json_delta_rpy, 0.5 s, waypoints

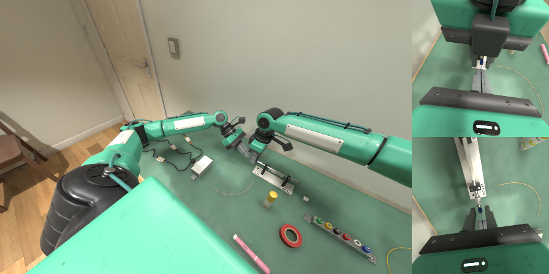R 555 132 65, -6 0 -100, -100 1 6, 22. L 555 168 66, -2 -82 -58, -100 3 0, 1. Base. Camera 120 55 553, 57 47 -68, 63 -77 0

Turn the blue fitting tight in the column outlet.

{"right": {"position": {"x": 0.6, "y": -0.3, "z": -0.2}, "rotation": {"roll": 0.5, "pitch": 27.0, "yaw": 0.7}}, "left": {"position": {"x": -0.2, "y": -0.2, "z": 0.1}, "rotation": {"roll": -0.2, "pitch": 0.0, "yaw": 0.0}, "grip": 0.04}, "base": {"forward": 0.0, "left": -0.1, "turn_left": 0.0}}
